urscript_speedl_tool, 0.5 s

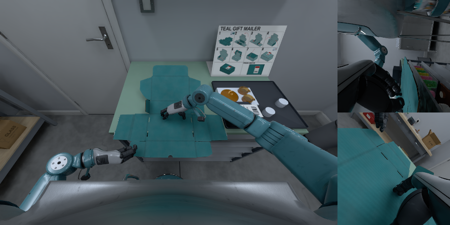R 27 526 321, -1 99 12, -100 -2 3, 96, tips 15 -10 123, 21 101 126, 4 102 125. L -164 500 146, 48 63 61, -87 41 26, 11, tips 16 -34 123, 21 -59 124, 4 -62 125. Base. Head 0 56. Camera 541, 0 83 56, 100 0 0

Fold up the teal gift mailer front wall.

speedl(in_tool([0.000, 0.000, 0.000, 0.00, 0.00, 0.00]), a=5) # right
rq_move(36) # right
set_thumb([0.000, 0.000, 0.000]) # right
set_index([0.001, 0.002, -0.001]) # right
set_middle([-0.001, 0.002, 0.002]) # right
speedl(in_tool([0.121, -0.077, 0.009, -0.41, -0.47, 0.31]), a=5) # left
rq_move(218) # left
set_thumb([-0.002, 0.006, 0.004]) # left
set_index([0.000, -0.004, 0.003]) # left
set_middle([0.000, 0.000, 0.002]) # left
set_base([0.000, 0.000, 0.000])
set_head([0.00, 0.00])
